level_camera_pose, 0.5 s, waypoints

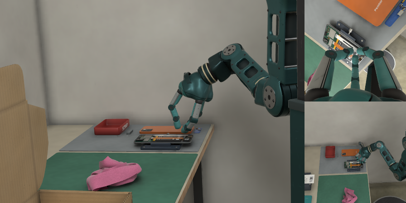R 66 349 1398, -36 93 9, 90 38 -22, 11, tips 0 -14 151, 12 7 152, -13 7 151. Base. Camera 395, -1 19 98, 100 6 0
R517587599464593509590538478011t500500500i500500500m500500500 B500500500

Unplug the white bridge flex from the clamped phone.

R517590599464593509590537478012t500500501i501500501m500500501
